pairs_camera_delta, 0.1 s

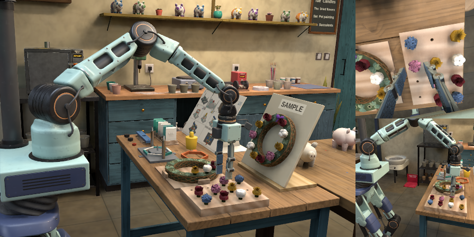R 167 190 1334, -3 98 21, 46 20 -86, 49. Base. Camera 551, 3 -98 -21

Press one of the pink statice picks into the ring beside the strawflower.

position x=-1 y=+19 z=+5 rotation rx=+0.1 ry=+0.0 rz=+0.0
